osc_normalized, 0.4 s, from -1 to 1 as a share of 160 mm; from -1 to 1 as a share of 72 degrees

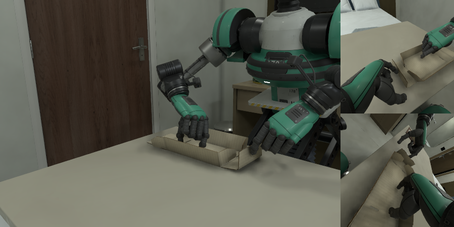R 465 -50 16, 20 1 -98, 1 100 1, 38, tips 12 9 123, 13 80 125, 6 43 73, -10 41 65, -21 39 59. L 405 142 45, -18 -52 -84, -98 14 12, 41, tips 15 -9 124, 17 -85 125, 6 -43 75, -10 -40 66, -21 -39 60. Base. Camera 1052 521 319, -65 -72 -25, -74 67 -3

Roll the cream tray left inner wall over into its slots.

[0.000, 0.000, 0.000, 0.000, 0.000, 0.000, 0.19, 0.000, 0.000, 0.000, 0.000, 0.000, 0.000, 0.000, 0.000, 0.000, 0.000, 0.000, 0.000, 0.000, 0.000, 0.000, 0.000, 0.012, -0.100, 0.000, 0.000, 0.000, 0.14, 0.000, 0.000, 0.000, -0.002, 0.004, 0.000, 0.000, 0.000, 0.000, 0.000, 0.000, 0.000, 0.000, 0.000, 0.000, 0.000, 0.000, 0.000]
